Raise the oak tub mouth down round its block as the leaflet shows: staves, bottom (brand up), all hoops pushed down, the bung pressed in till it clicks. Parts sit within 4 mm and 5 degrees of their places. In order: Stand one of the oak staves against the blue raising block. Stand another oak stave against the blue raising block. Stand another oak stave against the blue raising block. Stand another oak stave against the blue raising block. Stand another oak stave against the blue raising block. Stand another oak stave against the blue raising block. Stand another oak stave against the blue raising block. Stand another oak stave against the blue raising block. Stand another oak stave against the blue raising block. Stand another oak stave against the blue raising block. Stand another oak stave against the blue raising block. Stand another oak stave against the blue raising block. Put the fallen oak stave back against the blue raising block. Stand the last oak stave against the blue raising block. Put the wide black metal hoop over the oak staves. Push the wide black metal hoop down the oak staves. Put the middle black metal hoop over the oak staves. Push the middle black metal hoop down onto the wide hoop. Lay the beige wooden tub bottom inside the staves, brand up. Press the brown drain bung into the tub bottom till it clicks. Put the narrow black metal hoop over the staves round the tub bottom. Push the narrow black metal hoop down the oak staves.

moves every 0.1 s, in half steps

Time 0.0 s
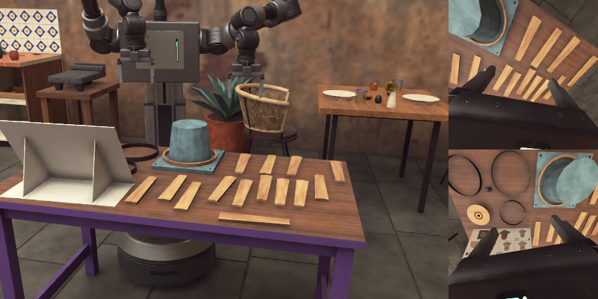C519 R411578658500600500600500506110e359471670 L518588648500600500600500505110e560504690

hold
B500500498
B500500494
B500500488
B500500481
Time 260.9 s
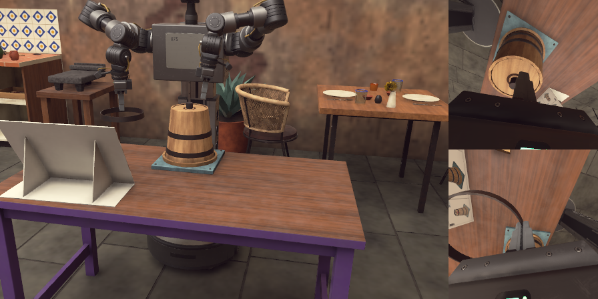C519 R394606660497599511476489597002e364512701 L476594666485599503505504400000e547511679

R597408527498434500500e573414520 L542524492499514514500
R604442529498430500500e577442512 L544532490499514514500
R608472529498428500500 L548540490499516514500
R610498529500426500500 L546546490499516516500
R605512527500428502500 L546550490499514516500
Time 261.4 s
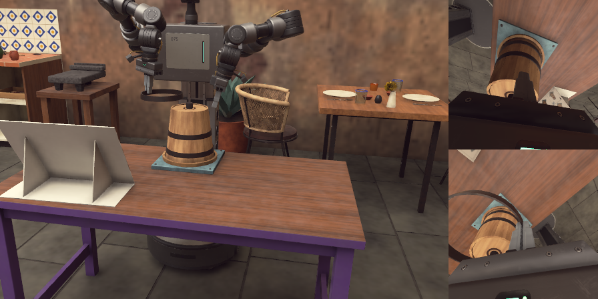C519 R423589668491599506420490559002e385498703 L489603663471596506489503401000e565521682

R599522525500434502500 L542552492497514514500
R585526522500444500500 L536548494497512512500
R557522517500462500500 L524534495498508508500
R526512509500480500500 L510518498
R508504504 L500506500
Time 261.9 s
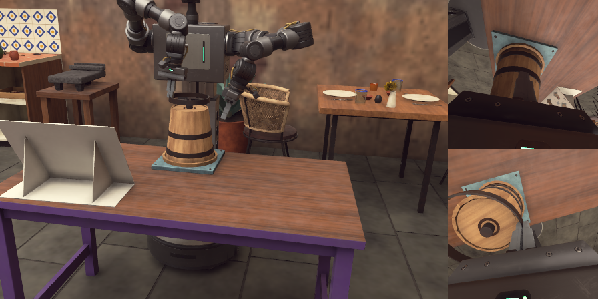C519 R442595673487599502403487520002e402500702 L497613662463593508480500402000e575531686

hold
hold
R500498500500500498500
R500500500
R500510500500500496500
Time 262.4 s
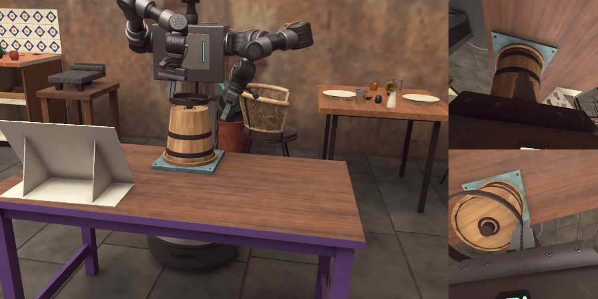C519 R443595673487599502403487519002e402500702 L497614662463593507481500402000e575531686

R500520498 L496500502
R500522498500500496500 L486500503
R500520498 L476500505
R498520500 L466498508500502500500e475492485
R498518502 L458498510e473490483
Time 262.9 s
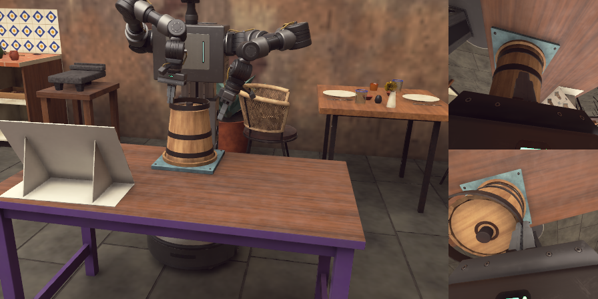C519 R442601673489599502402489519002e401504700 L493614663463593508480500402000e571530684

R498512502 L460498510
L466500510
R500500500 L478498505
R502500500500500500510 L488498503
hold
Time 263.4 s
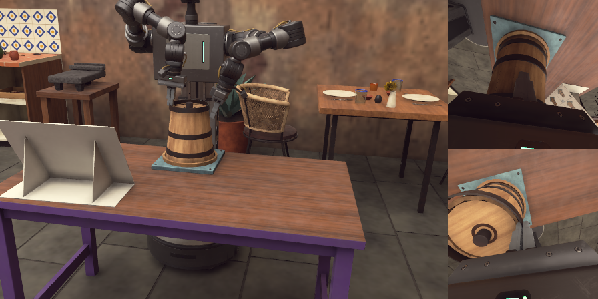C519 R442603673489599502402489519008e401505699 L485613664464593508480500402000e566530680

hold
hold
R498496500
R500484500500502498500
R502474500500508498488
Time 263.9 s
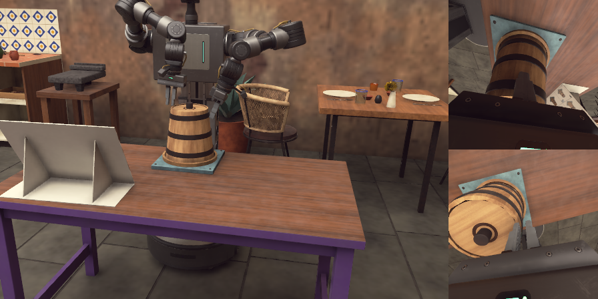C519 R442602673490599502402489520012e400504700 L485613664463593508480500402000e566530680

R498480502498522494500
R494492502493538488500
R488502503493554482500
R484506501495566478500
R484508503499574476500 L500500500
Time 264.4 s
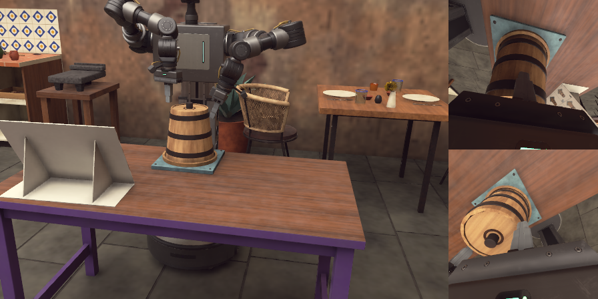C519 R440600673502600499417502555000e387507699 L485613664463593508480500402000e566530680

R486508503501576476500 L504498500
R486506503505576476500 L508494500
R486506505507574474500e422536504 L510490500
R484506505511576473500e420538508 L506488500
R484506503513572473500e424538512 L502486500
